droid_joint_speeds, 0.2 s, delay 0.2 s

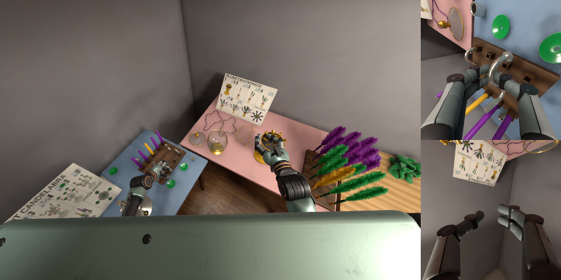R joints -36 12 136 0 -24 -90, 451 -243 1177, 97 8 -25, -12 98 -17, 23, tips 0 -20 145, 12 20 147, -12 20 147. L joints -16 10 89 28 -33 -30, 452 266 874, 64 -16 -75, -71 26 -66, 2, tips 0 11 144, 12 -8 146, -12 -8 146. Torso joints 936. Base. Camera 121 -1 1683, 54 -1 -84, -2 -100 0

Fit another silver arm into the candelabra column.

[0.00, 0.00, 0.00, 0.00, 0.00, 0.00, 0.81, 0.000, 0.000, 0.000, 0.000, 0.000, 0.000, 0.000, 0.000, 0.000, 0.00, 0.00, 0.00, 0.00, 0.00, 0.00, 1.00, 0.000, 0.000, 0.000, 0.000, 0.000, 0.000, 0.000, 0.000, 0.000, 0.000, 0.000, 0.000, 0.00]
